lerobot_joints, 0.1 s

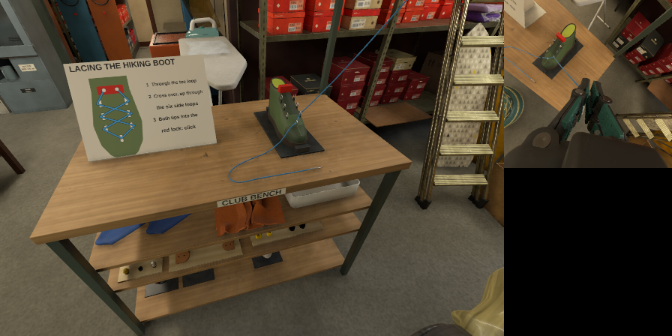R joints 158 69 61 77 -74 -96 -13, 659 -676 465, 54 10 -84, 32 -94 9, 5. Torso joints 411. Camera 130 -38 471, 72 -27 -64, -36 -93 -1
{"j1.pos": 157.8, "j2.pos": 69.3, "j3.pos": 61.0, "j4.pos": 76.7, "j5.pos": -73.9, "j6.pos": -96.1, "j7.pos": -12.8, "grip.pos": 5, "t1.pos": 411.3}

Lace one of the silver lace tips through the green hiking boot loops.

{"j1.pos": 157.9, "j2.pos": 67.4, "j3.pos": 64.9, "j4.pos": 74.9, "j5.pos": -79.6, "j6.pos": -98.1, "j7.pos": -5.1, "grip.pos": 0, "t1.pos": 411.0}
